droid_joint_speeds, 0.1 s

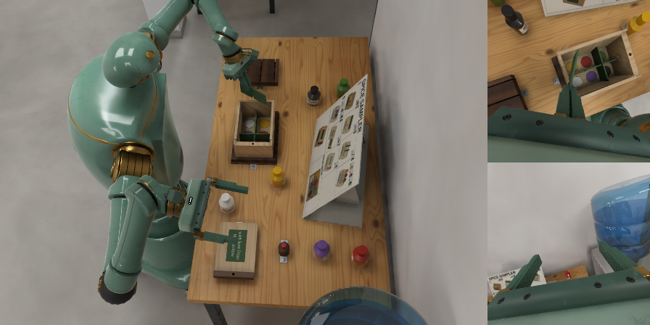R joints -18 76 89 133 -140 97 10, 377 -484 1335, 96 -22 -17, -24 -97 -9, 110. L joints 107 63 -93 136 -122 86 10, 411 192 1011, 28 -24 -93, -64 -77 0, 2. Torso joints 300. Base. Camera 441 -973 2264, -4 56 -83, 100 -5 -8

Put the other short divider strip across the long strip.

[0.00, 0.02, 0.00, 0.00, -0.01, 0.00, 0.01, 0.00, -0.02, -0.81, 0.04, -0.02, -0.51, 0.45, 1.26, 1.00, -0.002, 0.000, 0.000, 0.00]
